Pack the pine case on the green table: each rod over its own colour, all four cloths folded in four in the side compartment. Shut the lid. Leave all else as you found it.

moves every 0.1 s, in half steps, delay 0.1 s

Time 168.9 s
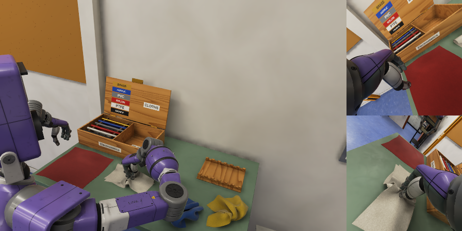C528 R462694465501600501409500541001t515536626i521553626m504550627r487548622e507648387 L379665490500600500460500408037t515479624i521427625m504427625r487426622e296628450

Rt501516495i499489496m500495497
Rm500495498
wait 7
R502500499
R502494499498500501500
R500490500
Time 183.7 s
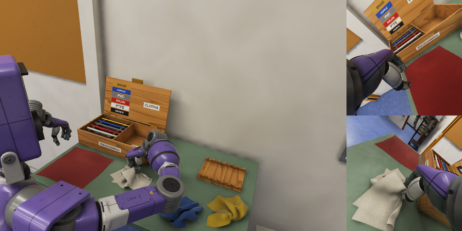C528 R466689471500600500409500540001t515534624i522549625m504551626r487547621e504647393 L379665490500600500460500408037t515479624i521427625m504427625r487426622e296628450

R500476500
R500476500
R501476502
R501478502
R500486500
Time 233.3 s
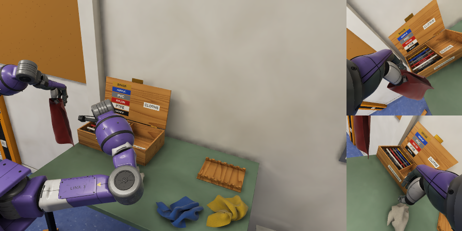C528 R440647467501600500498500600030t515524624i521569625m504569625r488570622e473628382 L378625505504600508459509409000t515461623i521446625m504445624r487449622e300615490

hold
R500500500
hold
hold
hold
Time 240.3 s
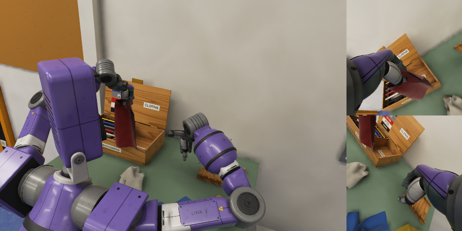C528 R520647450501600500496500600030t515524624i521569625m504569625r488570622e555628365 L457616494503600508460508409000t515461623i521446625m504445624r487449622e380608467

L518490547503500500500
L520496551504500499500
L521500552
L520500551
L523500551503500497500
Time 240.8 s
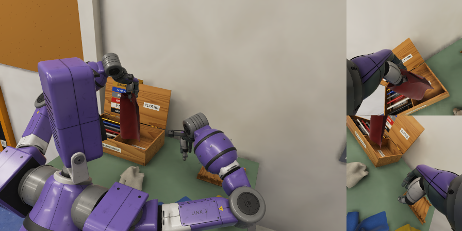C528 R520647450501600500496500600030t515524624i521569625m504569625r488570622e555628365 L461613507504600509460510409000t515461623i521446625m504445624r487449622e386608468

L523500551
L523500551
L522500549504500499500e532492495
L524500550
L524498550
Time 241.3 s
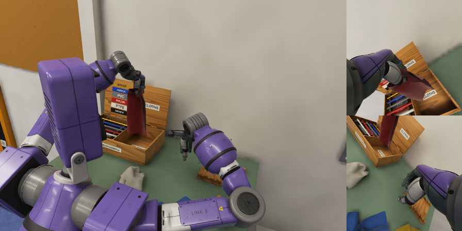C528 R520647450501600500496500600030t515524624i521569625m504569625r488570622e555628365 L467613520504599510460511409000t515461623i521446625m504445624r487449622e396607467

L523502551503500497500
L520508548
L518518542
L516524536
L514532530500500500500
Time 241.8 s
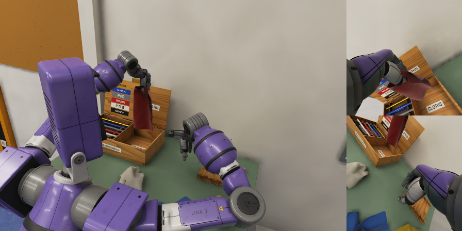C528 R520647450501600500496500600030t515524624i521569625m504569625r488570622e555628365 L473615533505599512460513409000t515461623i521446625m504445624r487449622e409606465

L510534522498500501500
L509538521
L509540518498500501500
L508540517
L507538515498500501500
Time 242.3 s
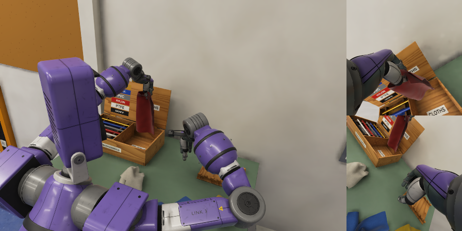C528 R520647450501600500496500600030t515524624i521569625m504569625r488570622e555628365 L476625540505599510460511409000t515461623i521446625m504445624r487449622e416610464

L503532510
L504528505498498501500
L501526502497500503500
L500526500496500501500
L499520498
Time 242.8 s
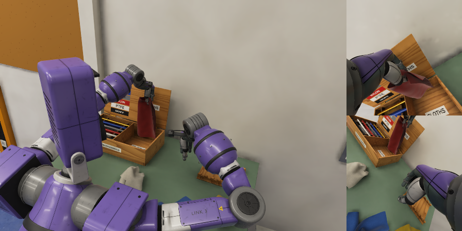C528 R520647450501600500496500600030t515524624i521569625m504569625r488570622e555628365 L477634542503600508460509409000t515461623i521446625m504445624r487449622e418614464

L499516498498500501500
L500508500498500501500
hold
hold
hold
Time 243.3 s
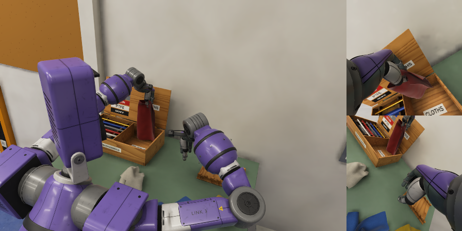C528 R520647450500600500496500600030t515524624i521569625m504569625r488570622e555628365 L477637542502600506460507409000t515461623i521446625m504445624r487449622e417616465

hold
hold
hold
hold
hold
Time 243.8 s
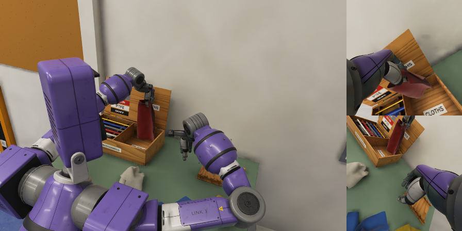C528 R520647450501600500496500600030t515524624i521569625m504569625r488570622e555628365 L477637542503600506460507409000t515461623i521446625m504445624r487449622e417616465

hold
hold
hold
L497506497
L496512495
L494518492497500500500
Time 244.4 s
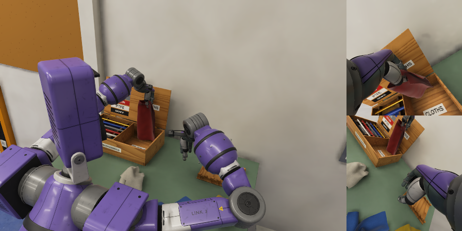C528 R520647449500600500496500600030t515524624i521569625m504569625r488570622e555628365 L476638541503600507460507409000t515461623i521446625m504445624r487449622e416616466

L493522488496500501500
L492524483e466512515
L491520482
L489520480497500500500
L489518480
